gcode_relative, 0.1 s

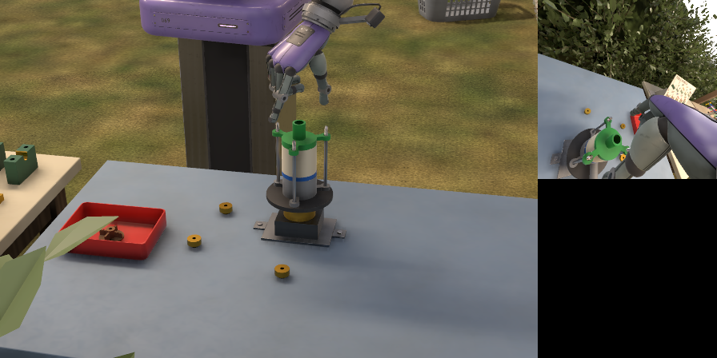R 560 403 1037, -3 -2 -100, 87 -50 -2, 65, tips 15 -10 122, 16 103 118, 6 37 87, -9 31 78, -18 32 70. Base. Camera 1735 777 1561, -83 -30 -47, -33 94 -2

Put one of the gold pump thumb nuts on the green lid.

G91 G1 X4.0 Y0.2 Z4.0 A0.1 B-0.2 C4.3 S54.7
M100 (thumb) 0.0 3.7 0.0
M100 (index) -0.5 -3.2 1.1
